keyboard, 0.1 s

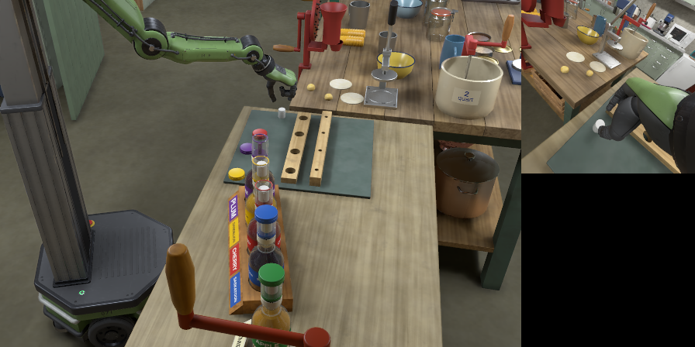R 63 861 1579, -2 98 17, 99 0 13, 21, tips 15 21 124, 15 72 125, 6 43 74, -10 40 66. Base. Camera 941, 0 59 81, 100 1 0

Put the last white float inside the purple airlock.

> d1 f10 x1 index 0 -1 0
